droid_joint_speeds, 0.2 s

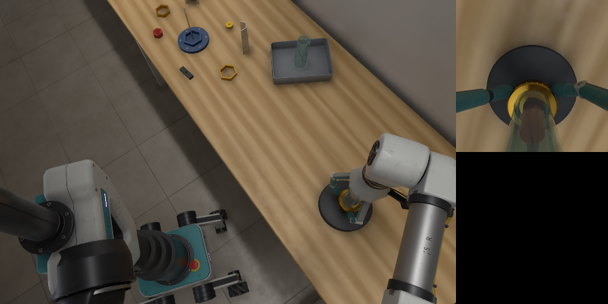R joints 101 28 -92 79 -86 91 46, 612 -64 67, 0 0 -100, -100 -8 0, 53, tips 0 -32 199, 29 16 199, -28 17 199. Torso joints 262. Base. Camera 338 -185 881, 1 40 -92, 96 -28 -11

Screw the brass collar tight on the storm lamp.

[-0.01, 0.02, 0.01, 0.02, 0.01, -0.03, 1.42, 0.78, 0.000, 0.000, 0.000, 0.000, 0.000, 0.000, 0.000, 0.000, 0.000, 0.000, 0.000, 0.000, 0.00]
